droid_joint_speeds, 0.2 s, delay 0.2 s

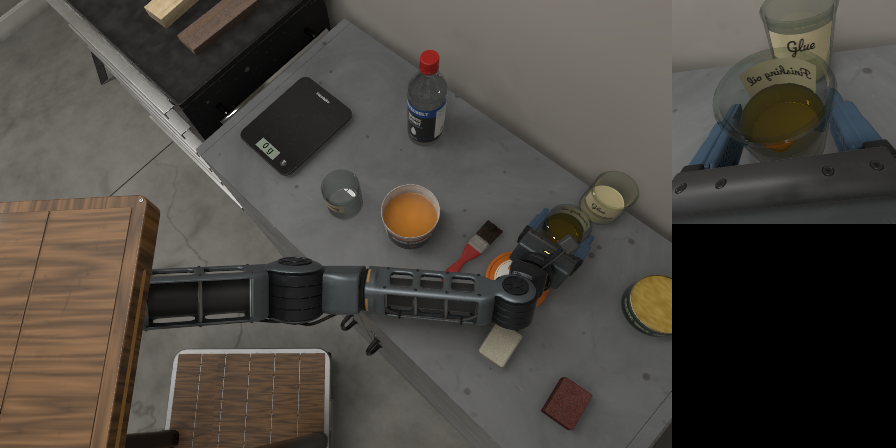R joints 77 60 34 38 31 -62 108, 498 -850 34, 69 -58 -43, -64 -77 1, 80. Torso joints 339. Camera 178 -544 932, 36 13 -92, 1 -99 -14

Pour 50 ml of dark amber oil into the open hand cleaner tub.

[0.00, 0.00, 0.01, 0.01, 0.01, 0.00, -0.01, 0.26, 0.000]
